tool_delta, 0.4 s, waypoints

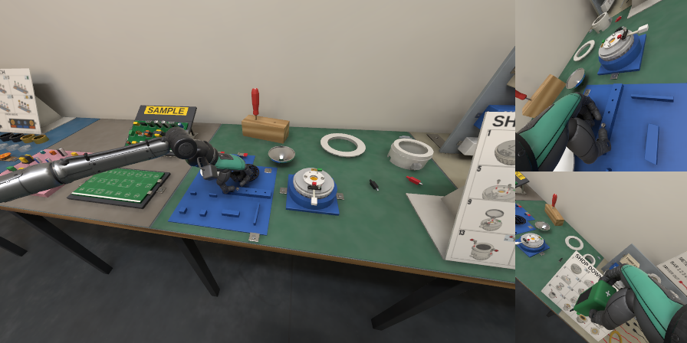R 522 4 116, -2 100 0, 0 0 100, 37, tips 15 18 124, 23 70 125, 6 70 126, -10 43 56, -22 42 51. L -80 402 387, 0 100 0, -83 0 -56, 8, tips 18 -31 107, 18 -63 108, 6 -44 74, -10 -40 66, -21 -39 59. Base. Head 11 27. Camera 1199, -3 66 75, 100 5 0

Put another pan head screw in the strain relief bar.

R500500499500500500485t500517496i499493499m499492497r500500500l500500501 L500500500500500500492t499495500i500505500m500500499r500500500l500500499 E500500
